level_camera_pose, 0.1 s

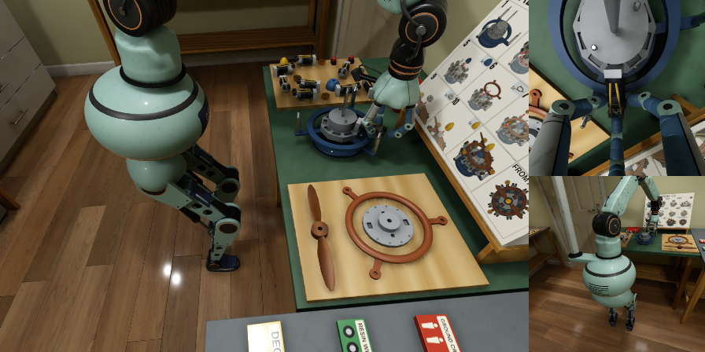R 258 467 560, -4 100 3, 91 2 42, 33, tips 0 -25 146, 22 13 146, -20 12 145. Base. Camera 1342, -3 74 67, 100 4 0
R565617390496600503591502542033t500500500i500500500m500500500 B500500500

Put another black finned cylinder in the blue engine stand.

R564611390496600503591502541035t500498500m499501500
